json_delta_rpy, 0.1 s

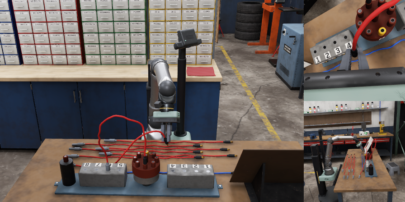R 602 49 194, 51 -2 -86, -32 -93 -17, 14. Base. Camera 1818 38 917, -91 -4 -41, -3 100 -2

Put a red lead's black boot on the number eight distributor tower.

{"arm": {"position": {"x": 12.9, "y": -12.8, "z": 4.4}, "rotation": {"roll": -3.2, "pitch": -3.0, "yaw": 4.2}, "grip": 0.00}}
